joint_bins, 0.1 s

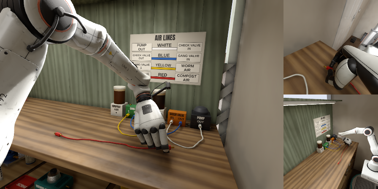R joints 9 23 95 -67 110 132, 519 -235 27, 12 -34 -93, -95 -31 -1, 0, tips 25 51 155, 26 78 157, 9 63 90, -14 60 81, -31 59 73. Torso joints 376. Base. Camera 6 -312 329, 93 32 -19, 34 -94 4

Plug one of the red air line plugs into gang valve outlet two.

124 119 134 128 121 123 0 129 129 128 129 127 128 128 128 128 128 128 128 128 128 128 128 128 128 128
